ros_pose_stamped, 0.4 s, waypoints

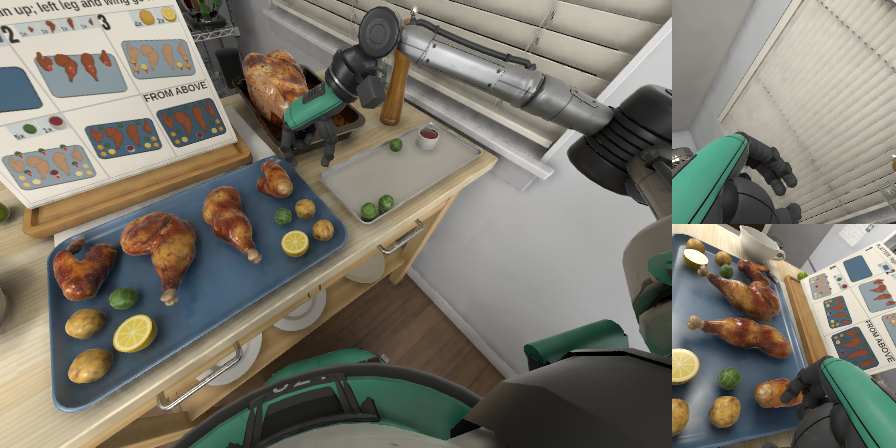R 473 -65 113, 0 1 -100, 24 97 1, 28, tips 15 18 124, 15 77 126, 6 44 74, -10 40 66, -22 39 59. L 522 141 381, 60 -62 -51, -37 34 -86, 14, tips 15 -32 124, 24 -62 125, 6 -61 125, -10 -40 66, -22 -39 60. Base. Head -14 49. Camera 116 -19 412, 55 -16 -82, -25 -97 2
right_pose: {position: {x: 0.4728, y: -0.0646, z: 0.1131}, orientation: {x: 0.122, y: 0.993, z: 0.003, w: 0.000}}
right_gripper: {position: 0.0277}
right_thumb: {thumb_x: 0.0148, thumb_y: 0.0175, thumb_z: 0.1241}
right_index: {index_x: 0.0152, index_y: 0.0765, index_z: 0.1256}
right_middle: {middle_x: 0.0064, middle_y: 0.0440, middle_z: 0.0736}
right_ring: {ring_x: -0.0096, ring_y: 0.0401, ring_z: 0.0662}
right_little: {little_x: -0.0216, little_y: 0.0392, little_z: 0.0593}
left_pose: {position: {x: 0.5215, y: 0.1406, z: 0.3815}, orientation: {x: -0.337, y: 0.799, z: -0.463, w: 0.182}}
left_gripper: {position: 0.0141}
left_thumb: {thumb_x: 0.0152, thumb_y: -0.0324, thumb_z: 0.1242}
left_index: {index_x: 0.0240, index_y: -0.0616, index_z: 0.1252}
left_middle: {middle_x: 0.0062, middle_y: -0.0614, middle_z: 0.1254}
left_ring: {ring_x: -0.0099, ring_y: -0.0401, ring_z: 0.0658}
left_little: {little_x: -0.0215, little_y: -0.0390, little_z: 0.0595}
base: {forward: 0.0000, left: 0.0000, turn_left: 0.000}
head: {pan: -0.250, tilt: 0.864}

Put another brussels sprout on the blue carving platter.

right_pose: {position: {x: 0.5391, y: -0.2061, z: 0.1084}, orientation: {x: 0.102, y: 0.995, z: 0.001, w: 0.001}}
right_thumb: {thumb_x: 0.0149, thumb_y: 0.0180, thumb_z: 0.1241}
right_middle: {middle_x: 0.0064, middle_y: 0.0441, middle_z: 0.0735}
right_ring: {ring_x: -0.0097, ring_y: 0.0401, ring_z: 0.0655}
right_little: {little_x: -0.0214, little_y: 0.0392, little_z: 0.0594}
left_pose: {position: {x: 0.5214, y: 0.1407, z: 0.3814}, orientation: {x: -0.337, y: 0.799, z: -0.463, w: 0.182}}
left_gripper: {position: 0.0150}
left_thumb: {thumb_x: 0.0149, thumb_y: -0.0317, thumb_z: 0.1239}
left_index: {index_x: 0.0236, index_y: -0.0614, index_z: 0.1255}
left_middle: {middle_x: 0.0062, middle_y: -0.0618, middle_z: 0.1254}
left_ring: {ring_x: -0.0099, ring_y: -0.0401, ring_z: 0.0663}
left_little: {little_x: -0.0210, little_y: -0.0389, little_z: 0.0600}
base: {forward: 0.0001, left: 0.0000, turn_left: 0.000}
